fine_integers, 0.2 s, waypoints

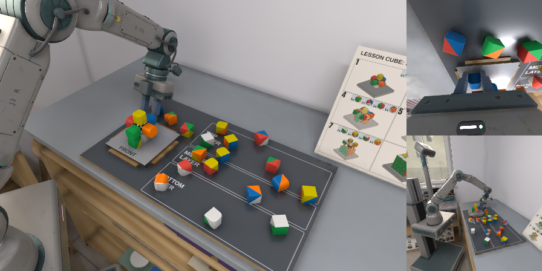R 453 294 828, -34 -22 -92, 54 -84 0, 29. Camera 325 -405 1351, 31 70 -65, 92 -40 1
45311,29402,82808,28492,8283,-5914,2851

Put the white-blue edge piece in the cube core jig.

45831,28087,82259,28486,8295,-5898,0
